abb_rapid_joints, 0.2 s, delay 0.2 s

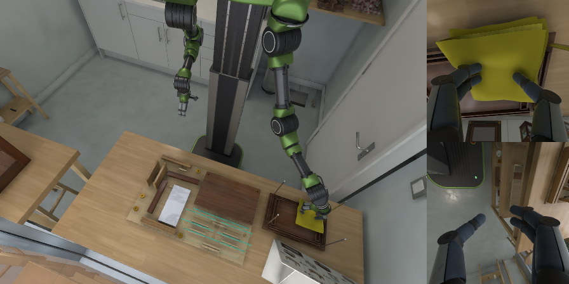R joints -10 -52 136 1 -106 3, 148 -208 959, 31 4 -95, 94 13 31, 42, tips 0 -30 146, 12 29 146, -12 29 146. L joints 44 28 49 -30 -45 -131, 477 662 872, 0 1 -100, 21 98 1, 53, tips 0 35 146, 12 -35 146, -12 -36 147. Torso joints 786. Base. Camera 985 217 2038, -54 -14 -83, -33 94 6
T_ROB_R: MoveAbsJ [-10.3,-51.6,135.7,0.9,-105.9,2.7], vmax, fine, tool0;
T_ROB_R: g_MoveTo 41.5;
T_ROB_R: Set_thumb [0.0,-29.9,145.7];
T_ROB_R: Set_index [11.5,28.7,146.4];
T_ROB_R: Set_middle [-11.5,28.7,146.4];
T_ROB_L: MoveAbsJ [44.2,27.6,48.7,-30.4,-45.1,-130.5], vmax, fine, tool0;
T_ROB_L: g_MoveTo 53.2;
T_ROB_L: Set_thumb [0.0,34.8,145.7];
T_ROB_L: Set_index [11.5,-35.2,146.4];
T_ROB_L: Set_middle [-11.5,-35.6,146.6];
Set_torso [786.0];
Set_base [0.0,0.0,0.0];

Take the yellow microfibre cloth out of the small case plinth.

T_ROB_R: MoveAbsJ [-10.3,-51.6,135.8,1.0,-106.0,2.7], vmax, fine, tool0;
T_ROB_R: g_MoveTo 41.4;
T_ROB_R: Set_thumb [0.0,-30.2,145.8];
T_ROB_R: Set_index [11.5,28.6,146.5];
T_ROB_R: Set_middle [-11.5,28.6,146.5];
T_ROB_L: MoveAbsJ [44.2,27.8,47.6,-30.7,-44.4,-130.0], vmax, fine, tool0;
T_ROB_L: g_MoveTo 44.4;
T_ROB_L: Set_thumb [0.0,30.5,145.2];
T_ROB_L: Set_index [11.5,-30.2,146.4];
T_ROB_L: Set_middle [-11.5,-30.6,146.6];
Set_base [-0.1,0.0,0.0];
